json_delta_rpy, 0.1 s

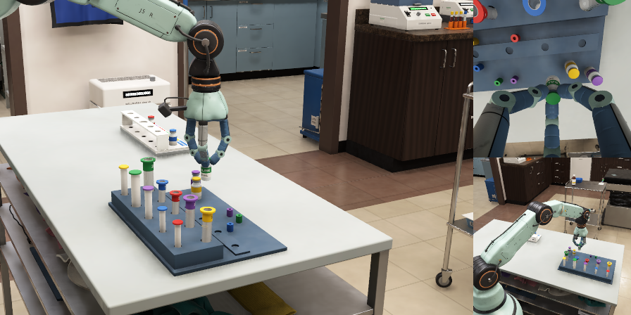R 589 -287 111, 1 -1 -100, 58 81 0, 12, tips 0 -13 146, 13 8 146, -12 7 146. Base. Camera 6 -1468 540, 46 83 -31, 88 -48 2

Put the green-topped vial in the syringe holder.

{"arm": {"position": {"x": 4.8, "y": 22.3, "z": 3.5}, "rotation": {"roll": 0.2, "pitch": 0.0, "yaw": 0.2}, "grip": 0.00}}
